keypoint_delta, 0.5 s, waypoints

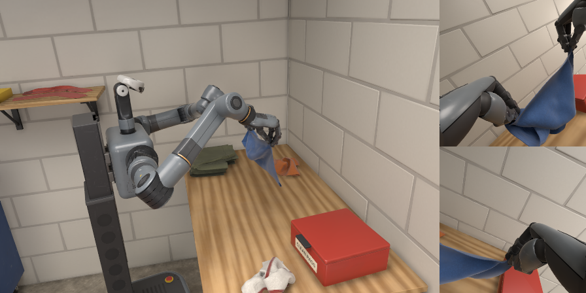R 151 437 1134, 19 94 27, 97 -22 8, 0, tips 14 42 123, 23 47 124, 6 51 126, -13 47 121. L 104 471 1377, 34 91 -23, -92 38 13, 0, tips 14 -40 124, 23 -45 123, 6 -53 126, -13 -48 121. Base. Camera 844, -2 37 93, 100 6 0

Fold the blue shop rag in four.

R500501498500500501500500501t509538478i498478488m500486492r500501500 L501499498498502501498502501t509458476i498520488m500516491r500500500 B500500500
